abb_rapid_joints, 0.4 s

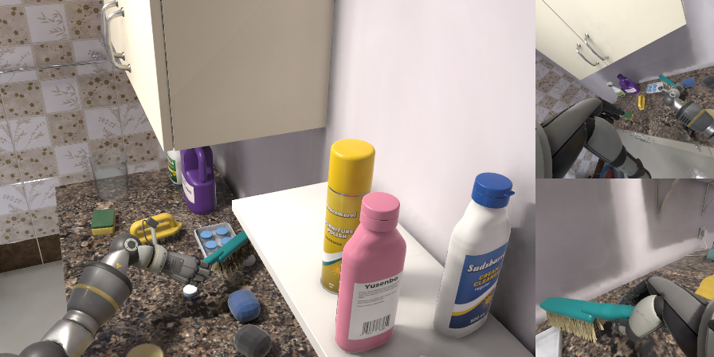R joints 54 1 -6 60 -46 -72 118, 781 -292 998, 74 -13 -66, -12 -99 6, 16, tips 12 26 104, 16 54 105, 4 55 105, -11 47 102, -23 49 91. L joints 134 15 -64 93 91 -115 78, 432 -20 1438, 0 0 -100, -100 0 0, 81, tips 13 10 103, 18 -89 104, 3 -89 105, -11 -90 102, -24 -88 86. Torso joints 273. Camera -138 -871 1877, 79 35 -50, 41 -91 1
T_ROB_R: MoveAbsJ [53.9,0.8,-6.0,59.5,-45.9,-72.2,118.2], vmax, fine, tool0;
T_ROB_R: g_MoveTo 16.3;
T_ROB_R: Set_thumb [12.3,25.9,104.0];
T_ROB_R: Set_index [16.4,54.4,105.5];
T_ROB_R: Set_middle [3.9,55.2,105.3];
T_ROB_R: Set_ring [-10.8,47.1,101.5];
T_ROB_R: Set_little [-22.7,49.4,91.5];
T_ROB_L: MoveAbsJ [133.6,15.4,-64.4,93.1,90.8,-115.5,77.8], vmax, fine, tool0;
T_ROB_L: g_MoveTo 80.6;
T_ROB_L: Set_thumb [12.6,10.3,103.3];
T_ROB_L: Set_index [17.7,-89.0,104.3];
T_ROB_L: Set_middle [3.3,-89.5,105.3];
T_ROB_L: Set_ring [-10.6,-90.1,102.1];
T_ROB_L: Set_little [-23.6,-87.9,85.7];
Set_torso [273.1];

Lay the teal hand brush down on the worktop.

T_ROB_R: MoveAbsJ [52.1,2.6,-5.9,60.1,-44.5,-70.3,119.2], vmax, fine, tool0;
T_ROB_R: g_MoveTo 1.2;
T_ROB_R: Set_thumb [15.1,53.0,91.9];
T_ROB_R: Set_index [16.6,34.6,97.5];
T_ROB_R: Set_middle [4.2,46.1,102.2];
T_ROB_R: Set_ring [-10.3,46.7,100.7];
T_ROB_R: Set_little [-23.3,50.0,91.4];
